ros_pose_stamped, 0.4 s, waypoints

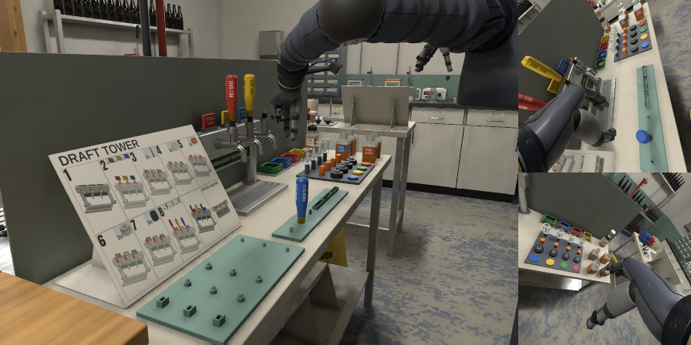R 419 -379 1226, 0 0 -100, 100 0 0, 96, tips 15 -12 123, 21 106 124, 4 106 125, -13 107 122, -28 104 102. L 437 327 1064, -1 1 -100, -79 61 1, 44, tips 15 -17 124, 23 -76 126, 6 -77 125, -10 -40 66, -21 -39 59. Base. Camera -282 1060 1233, 73 -63 -26, -65 -76 0
right_pose: {position: {x: 0.4195, y: -0.3795, z: 1.2265}, orientation: {x: -0.707, y: -0.707, z: 0.000, w: 0.000}}
right_gripper: {position: 0.0960}
right_thumb: {thumb_x: 0.0150, thumb_y: -0.0120, thumb_z: 0.1231}
right_index: {index_x: 0.0211, index_y: 0.1056, index_z: 0.1242}
right_middle: {middle_x: 0.0040, middle_y: 0.1063, middle_z: 0.1253}
right_ring: {ring_x: -0.0125, ring_y: 0.1067, ring_z: 0.1216}
right_little: {little_x: -0.0281, little_y: 0.1044, little_z: 0.1022}
left_pose: {position: {x: 0.4365, y: 0.3268, z: 1.0642}, orientation: {x: -0.443, y: 0.897, z: 0.007, w: 0.000}}
left_gripper: {position: 0.0441}
left_thumb: {thumb_x: 0.0150, thumb_y: -0.0173, thumb_z: 0.1240}
left_index: {index_x: 0.0234, index_y: -0.0761, index_z: 0.1255}
left_middle: {middle_x: 0.0062, middle_y: -0.0766, middle_z: 0.1253}
left_ring: {ring_x: -0.0098, ring_y: -0.0402, ring_z: 0.0656}
left_little: {little_x: -0.0214, little_y: -0.0387, little_z: 0.0594}
base: {forward: 0.0000, left: 0.0000, turn_left: 0.000}

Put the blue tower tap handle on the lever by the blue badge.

right_pose: {position: {x: 0.4198, y: -0.3796, z: 1.2262}, orientation: {x: -0.707, y: -0.707, z: 0.000, w: 0.000}}
left_pose: {position: {x: 0.3857, y: 0.3366, z: 0.9708}, orientation: {x: -0.596, y: 0.803, z: 0.001, w: 0.000}}
left_gripper: {position: 0.0440}
left_thumb: {thumb_x: 0.0149, thumb_y: -0.0174, thumb_z: 0.1240}
left_middle: {middle_x: 0.0057, middle_y: -0.0764, middle_z: 0.1250}
left_ring: {ring_x: -0.0099, ring_y: -0.0402, ring_z: 0.0658}
left_little: {little_x: -0.0212, little_y: -0.0387, little_z: 0.0594}
base: {forward: 0.0000, left: 0.0001, turn_left: 0.000}
